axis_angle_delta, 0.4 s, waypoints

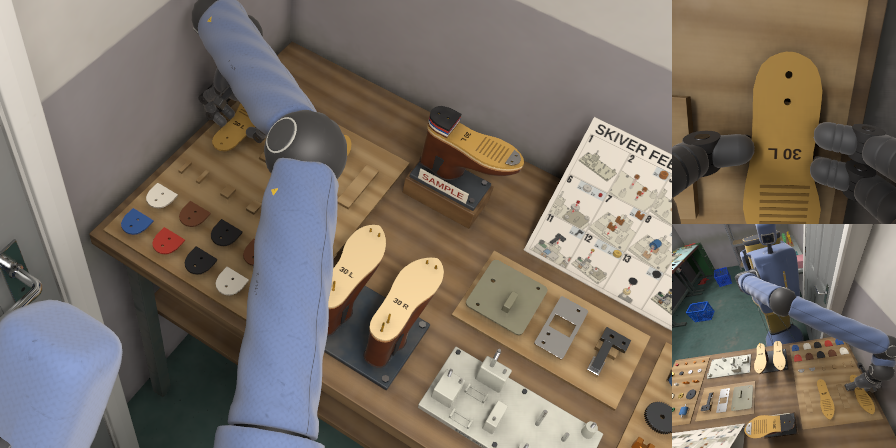R 988 116 25, 0 5 -100, 28 96 5, 44, tips 0 -35 159, 15 32 160, -15 32 160. Base. Camera -167 -329 1384, 58 10 -81, 28 -96 8

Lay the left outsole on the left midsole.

position: -1.2 -1.0 4.9; gripper: 3.0; thumb: 0.0 0.9 -0.4; index: 0.0 -0.8 -0.3; middle: 0.0 -0.8 -0.3
base: 0.0 0.0 0.0
